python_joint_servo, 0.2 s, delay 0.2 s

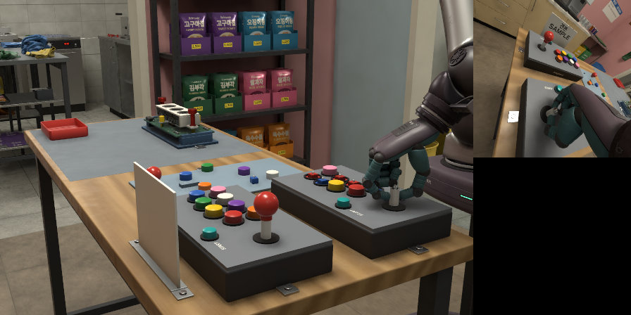R joints -18 24 31 96 -55 61 96, 497 262 52, 0 0 -100, 92 -40 0, 3, tips 17 33 107, 18 60 108, 6 43 72, -10 41 64, -21 39 58. Torso joints 506. Camera 1038 922 363, -36 -89 -28, -92 38 -1
arm.servo_j([-0.316, 0.416, 0.533, 1.676, -0.961, 1.065, 1.676])
arm.gripper.move(0.003)
arm.move_thumb(0.017, 0.033, 0.107)
arm.move_index(0.018, 0.060, 0.108)
arm.move_middle(0.006, 0.043, 0.072)
arm.move_ring(-0.010, 0.041, 0.064)
arm.move_little(-0.021, 0.039, 0.058)
torso.move(0.506)

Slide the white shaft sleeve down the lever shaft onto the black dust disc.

arm.servo_j([-0.318, 0.419, 0.532, 1.679, -0.965, 1.062, 1.680])
arm.move_thumb(0.017, 0.032, 0.106)
arm.move_index(0.018, 0.058, 0.107)
arm.move_little(-0.021, 0.039, 0.057)
